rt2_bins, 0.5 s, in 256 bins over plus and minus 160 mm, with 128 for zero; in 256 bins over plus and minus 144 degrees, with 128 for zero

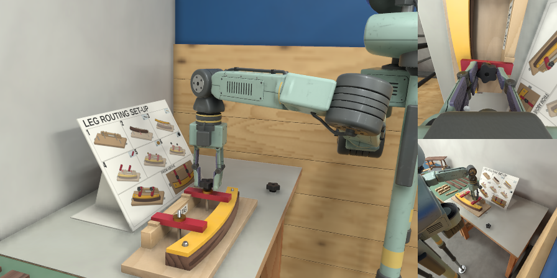R 533 262 103, 0 0 -100, 96 27 0, 40. Base. Camera 58 1019 424, 52 -82 -23, -84 -54 2

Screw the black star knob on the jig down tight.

0 128 128 128 128 128 102 182 128 128 128
